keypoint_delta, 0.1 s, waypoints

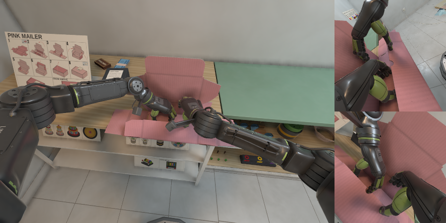R 68 499 429, -7 94 34, -17 -35 92, 75, tips 16 0 124, 21 90 125, 4 91 125, -13 91 122, -28 93 108. L -18 554 439, 1 100 0, -100 1 -5, 48, tips 14 -16 124, 20 -80 125, 4 -78 125, -12 -79 122, -28 -81 109. Base. Head 7 48. Camera 571, 0 74 67, 100 0 0

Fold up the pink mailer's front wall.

R504519504497494518502502490t497515500i500500500m500500500r500500500l500500500 L498513497505501500496501499t500496500i502500500m500500501r500500500l500500500 B500500500
